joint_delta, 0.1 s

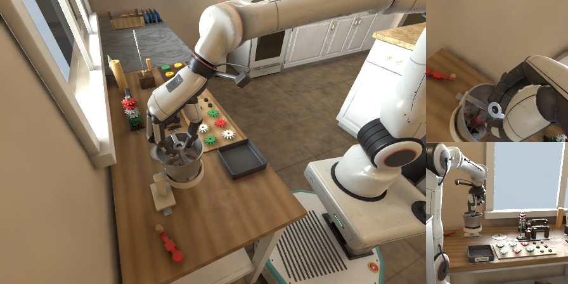R joints 15 4 100 9 52 -53, 639 -77 1033, 0 0 -100, 98 21 0, 23, tips 21 44 176, 34 89 178, 9 88 177, -14 58 85, -30 58 77. Torso joints 416. Camera 623 316 1414, -13 -71 -70, -98 19 -1

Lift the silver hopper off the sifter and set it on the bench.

R499493450460564512485t502515496i498491497m500494498r499501496l500501497
